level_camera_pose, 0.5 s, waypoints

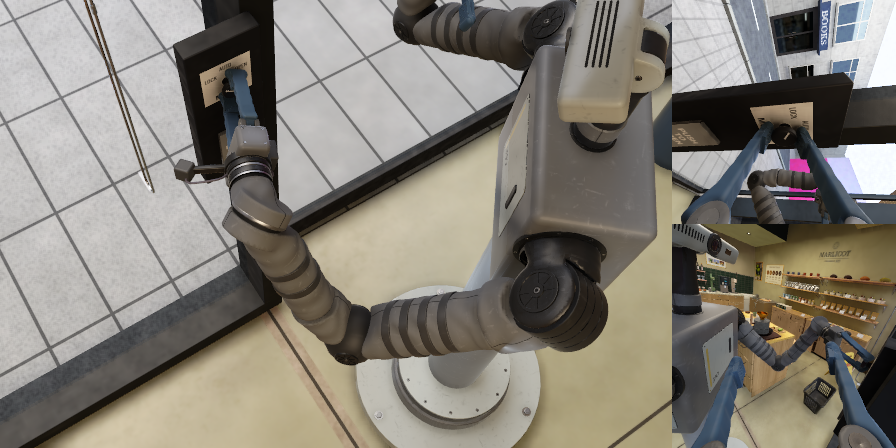R 193 916 842, -20 12 -97, -93 -33 15, 124. L -109 998 729, -20 13 97, 26 -95 18, 34. Camera 2228, 5 89 45, 100 -5 0
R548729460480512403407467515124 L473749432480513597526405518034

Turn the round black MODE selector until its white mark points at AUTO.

L473749432473526593555425537025
